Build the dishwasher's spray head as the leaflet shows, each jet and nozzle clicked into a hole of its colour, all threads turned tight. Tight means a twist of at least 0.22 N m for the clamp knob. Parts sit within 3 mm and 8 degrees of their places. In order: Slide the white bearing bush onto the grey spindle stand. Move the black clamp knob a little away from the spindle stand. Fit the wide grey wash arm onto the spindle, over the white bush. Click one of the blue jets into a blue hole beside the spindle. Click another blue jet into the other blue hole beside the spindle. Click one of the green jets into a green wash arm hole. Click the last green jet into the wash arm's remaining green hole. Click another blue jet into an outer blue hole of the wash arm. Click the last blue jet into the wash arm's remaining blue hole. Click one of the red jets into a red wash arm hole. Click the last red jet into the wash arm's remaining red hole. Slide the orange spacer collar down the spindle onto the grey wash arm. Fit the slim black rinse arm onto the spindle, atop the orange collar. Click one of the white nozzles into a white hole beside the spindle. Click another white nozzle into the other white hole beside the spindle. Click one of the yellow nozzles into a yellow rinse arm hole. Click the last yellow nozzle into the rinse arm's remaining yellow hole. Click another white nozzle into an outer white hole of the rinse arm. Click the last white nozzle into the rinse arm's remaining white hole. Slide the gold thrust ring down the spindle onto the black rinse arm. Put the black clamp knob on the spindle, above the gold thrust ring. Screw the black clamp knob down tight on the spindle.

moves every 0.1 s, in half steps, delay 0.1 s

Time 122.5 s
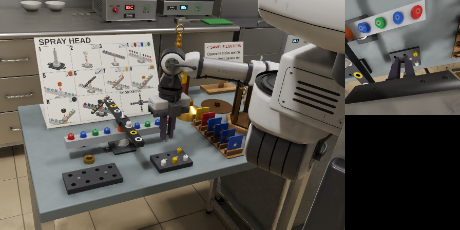C527 R504628467502600496589500546012e595575454

R418452556485500492500
R412460553485500492500e386460533
R405466548487500492500e380448524
R402468545489500494500
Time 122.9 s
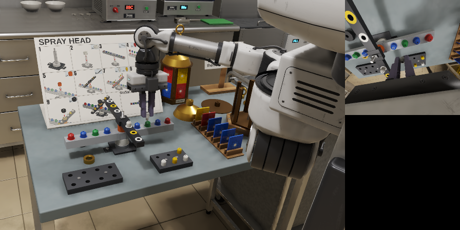C527 R485618479508598484589500545012e567565463

R401474537491500495500
R409488527493500497500e388472499
R436506517496500499500e424478495
R467518510e465494496
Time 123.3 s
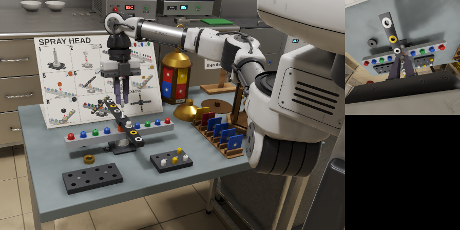C527 R468614485511597478589500546012e548561464

R490518504e492506499
Re500504500
hold
hold
R502508500
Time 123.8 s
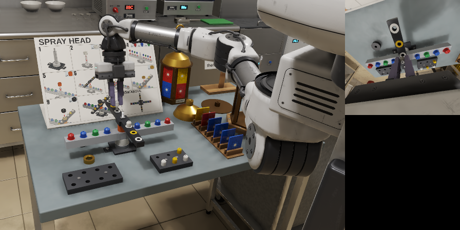C527 R466616485511597478589500545012e544561463

R504514499502500498500
R502514500
R500510500
R498506502
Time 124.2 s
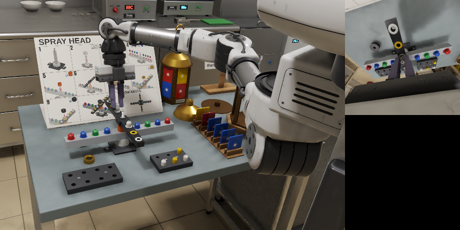C527 R466618485512597479589499545012e544561463

R498506502
R499506504503500504500
R499506504507500505500
R498506502513500508500
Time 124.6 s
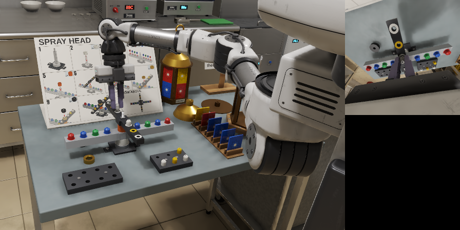C527 R466619486511597479589500546012e544562463

R500506500517500507500
R500506500515500508500
R500508498511500506500
R500506498507500505500
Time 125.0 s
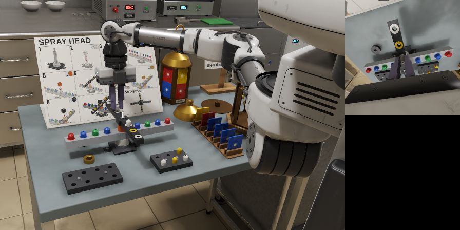C527 R466619486506599489589499546012e550560463

R500506500
hold
hold
R500510500
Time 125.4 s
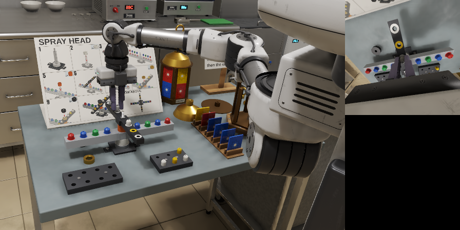C527 R466620485505600492589500546012e550560464

R500516500
R500522500
R500526500
R500524500
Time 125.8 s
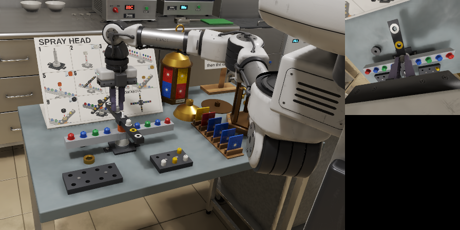C527 R466621485504600492589500546012e551561464

hold
R500512500502502502500
R500506500507502503500
R502502500509500505500
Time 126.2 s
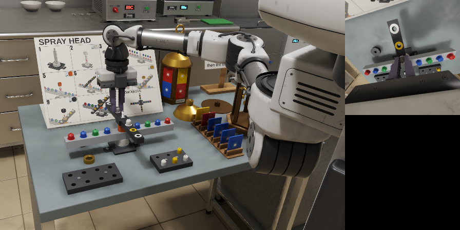C527 R466621485503600494589500545012e552561464

R502498498509500505500
R502496498509500505500
R500496498507500503500
hold
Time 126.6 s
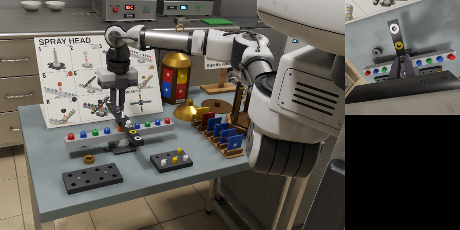C527 R466621485500600500589500546012e555559463

hold
hold
R500502500
R502504500500500500512
hold
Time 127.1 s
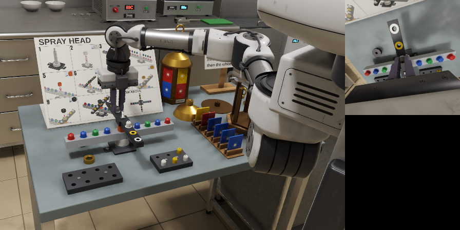C527 R466621485500600500589500546012e555559463

hold
hold
hold
hold
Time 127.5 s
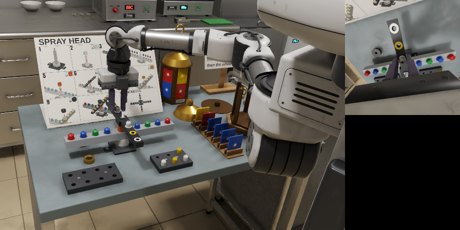C527 R466621485500600500589500546024e555559463

R498496500
R498482500
R504464497
R526452484
R551452467
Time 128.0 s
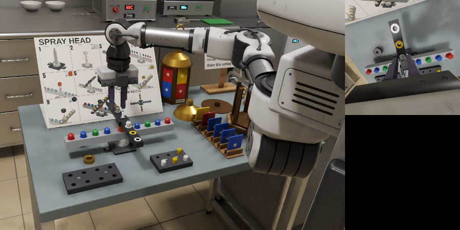C527 R467616485500600500589500546024e557556463

R575468453
R588490445500498500500e595494484
R592508442
R591518440
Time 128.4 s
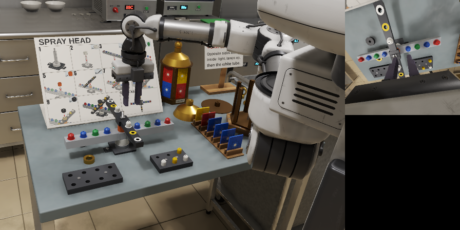C527 R482611475500600500589500546024e575553459

R589526440
R588534443
R584546445
R578558448
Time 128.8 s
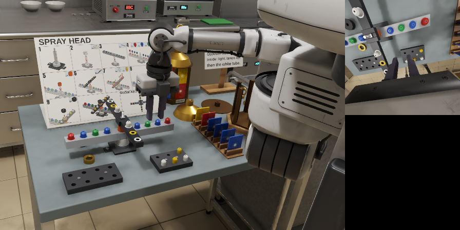C527 R498615465500600500589500546024e589554455

R566572456
R549580467500498500500
R527570481
R511552492
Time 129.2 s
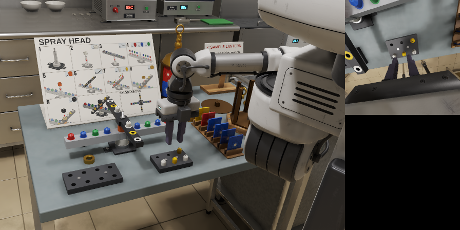C527 R513631455499600500588500547024e603562448

R504528497
hold
R500500502
Re500508500
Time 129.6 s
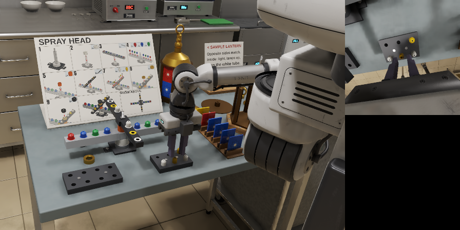C527 R513637455500600500588500547024e603564448

hold
hold
R497506496
R495516495
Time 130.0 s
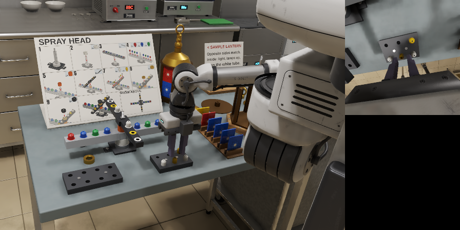C527 R513636455500600500588500547024e604565448

R495524497
R498528498
R500522500
R500514500
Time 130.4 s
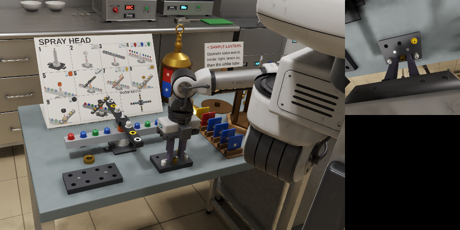C527 R513641454500600500588500547024e603567449

R500506500
hold
hold
R500500500500500500475
